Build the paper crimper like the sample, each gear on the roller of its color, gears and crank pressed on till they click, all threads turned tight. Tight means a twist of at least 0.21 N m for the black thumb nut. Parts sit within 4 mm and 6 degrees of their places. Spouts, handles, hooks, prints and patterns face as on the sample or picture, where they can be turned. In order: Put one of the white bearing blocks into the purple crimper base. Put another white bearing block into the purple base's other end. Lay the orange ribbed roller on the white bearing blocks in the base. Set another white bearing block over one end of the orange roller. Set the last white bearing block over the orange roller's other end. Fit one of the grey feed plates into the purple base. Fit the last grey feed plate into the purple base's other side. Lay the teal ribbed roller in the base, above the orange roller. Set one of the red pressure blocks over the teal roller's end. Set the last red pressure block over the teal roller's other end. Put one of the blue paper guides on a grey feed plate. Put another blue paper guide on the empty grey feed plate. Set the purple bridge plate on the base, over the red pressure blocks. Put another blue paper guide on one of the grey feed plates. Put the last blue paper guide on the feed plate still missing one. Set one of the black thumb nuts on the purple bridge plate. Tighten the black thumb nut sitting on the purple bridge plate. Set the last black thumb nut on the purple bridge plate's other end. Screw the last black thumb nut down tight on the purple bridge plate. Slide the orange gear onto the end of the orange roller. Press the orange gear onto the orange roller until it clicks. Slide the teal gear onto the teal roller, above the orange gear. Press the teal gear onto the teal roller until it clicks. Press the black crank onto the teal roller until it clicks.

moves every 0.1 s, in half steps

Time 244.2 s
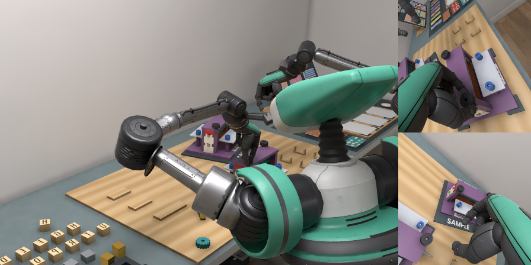C521 R557627633500600500420500560020t515522624i515571625m507543574r490540566l479540559e654606595 L539652590499600500440499420009t517471624i515437625m506457569r490460561l479460555e467611509

L498500500500612498500t499484495i503518494m500500497r500499497l500500498
L500498500500616500500t499489497i503513496m500500497l500500498
L500500500500618498500t498493498i502510497m500500497r500499498l500499498
L500500500498618498500t497496499i501507498r500499498e556526584
L500500500498618500500i501508498m500499498l500499499e568504582
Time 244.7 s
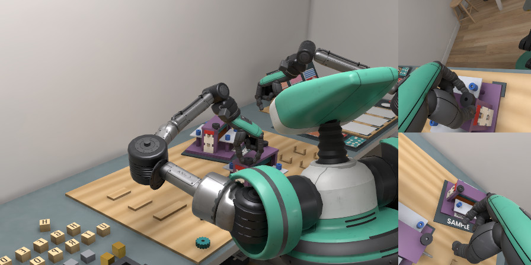C521 R557627633500600500420500560020t515522624i515571625m507543574r490540566l479540559e653606595 L538653590500600500400500507010t516471624i516435625m506457564r490459557l479460552e473626526

L500500500500618502500t499490497i502513496r499499499l500499499e578488580
L500500500500616500500t500483495i503520493m500499500r499499500e583482575
L500498502498610500500t501480494i504523492m500499500e582470559
L502498502498600502500t501477492i504526490r500499499e579434539
L504500499501588504500t501484495i502519494r500499499e577398519
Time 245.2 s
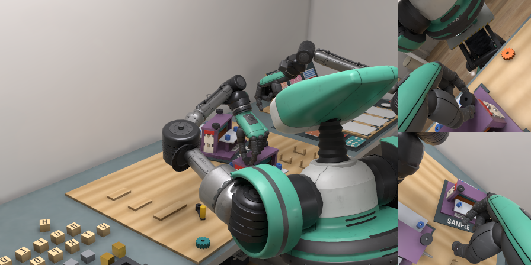C521 R557627633501600500420500560020t515522624i515571625m507543574r490540566l479540559e653605595 L539653590501600500450501586010t515471624i517436625m506455563r490458557l478459551e492619541

Re500500500 L500498500501568504500t500495499i499505499r500500499e572394501
L500498500500544502500t499501500i500499500m500501500r500501500e556422495
L500498502500508502500t499501500i501498500
L500500500500472502500t499502500i501498500
L498500500500430502500t499502500i500498500e449518482
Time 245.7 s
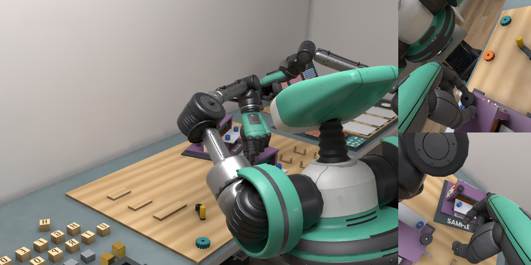C521 R557627633500600500420500560020t515522624i515571625m507543574r490540566l479540559e654605595 L539653590500600500473500596013t516473624i516433625m506456563r490458556l478459551e502604541

L498498498500400502500t500503500i500498500e417532466
L498498498500384500500t500502500e402536453
Re500500500 L498500498500382500500i500499500m500500501r500500501l500500501e402540439
L500496500502382500500i500499500m500501504r500501502l500501503e407536427
L500498498502382500500t499501500i499498500m500500506r500501506
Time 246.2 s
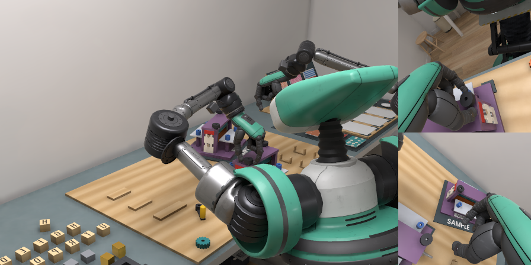C521 R557627633500600500420500560020t515522624i515571625m507543574r490540566l479540559e654605595 L538653590499600500406499534017t516475624i516431625m506456565r490459557l478459552e480612529

L500496500502382500500t499502500m500501507l501503504
L500498500502382500500m500500506l501502503e457462409
L502498500502384500500m500500502r500500502l501501503
L502500498502384500500m500500502r500500502e500424422
L502496498502390500500m500500502r500500502l500500502
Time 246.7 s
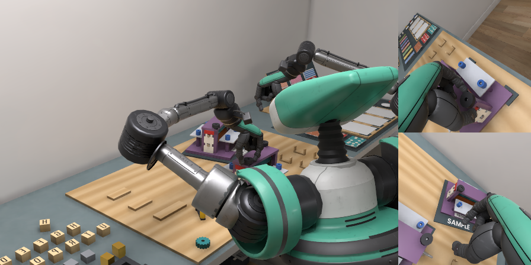C521 R557627633500600500420500560020t515522624i515571625m507543574r490540566l479540559e653606595 L538653590499600499422499437019t515477624i515429625m507457572r490460563l479461557e471603508

L502496498502396500500r500500502e549396451
L502498500502398502500r500500502l500500502
L498500500502398502500e577410486
L498502500500394502500e561450516
L498500500500390502500e543484548
